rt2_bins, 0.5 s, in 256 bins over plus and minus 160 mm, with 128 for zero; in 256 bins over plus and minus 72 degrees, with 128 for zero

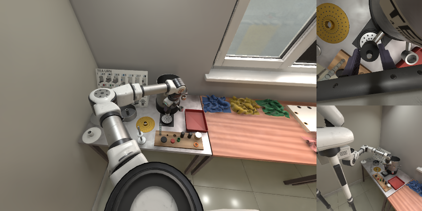R 753 -113 150, 17 16 -97, 68 -74 0, 39. Base. Camera 249 -7 744, 67 -5 -74, -8 -100 0

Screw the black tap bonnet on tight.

0 128 127 128 128 128 40 175 128 128 128
